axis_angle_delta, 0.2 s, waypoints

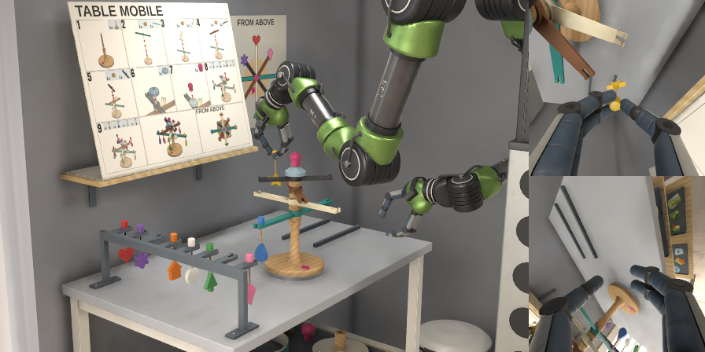R 327 -140 870, 70 3 -72, -70 26 -67, 37, tips 0 -28 145, 12 27 147, -12 26 147. L 607 -19 1044, 16 -29 -94, 98 17 12, 5, tips 0 12 145, 12 -9 146, -12 -11 147. Base. Camera -534 1478 1405, 60 -77 -22, -79 -62 0

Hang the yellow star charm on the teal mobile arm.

right position: 0.0 0.0 0.0; gripper: 3.7; thumb: 0.0 0.0 0.0; index: 0.0 0.1 0.0; middle: 0.0 0.0 0.0
left position: -3.9 -6.1 -1.6; rotation: 0.43 0.13 -0.90 13.7; gripper: 0.0; thumb: 0.0 -0.7 -0.3; index: 0.0 0.4 -0.2; middle: 0.0 0.7 -0.3
base: 0.0 0.0 0.0
